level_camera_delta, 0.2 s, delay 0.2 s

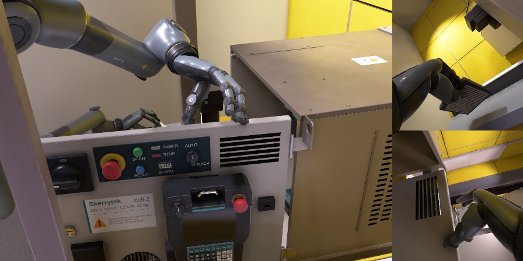R 13 329 623, -6 69 -72, 81 -39 -44, 96, tips 17 -9 122, 29 106 123, 6 107 125, -18 107 121. L -197 753 1414, 83 51 22, -49 86 -13, 8, tips 17 -29 124, 24 -54 125, 6 -54 124, -13 -55 120. Camera 1456, -2 48 87, 100 5 0

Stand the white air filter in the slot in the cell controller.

R500500499500500500500t500501500i500500500m500500500r500500500 L489478487495511510492t506468487i498521490m500507497r500501500
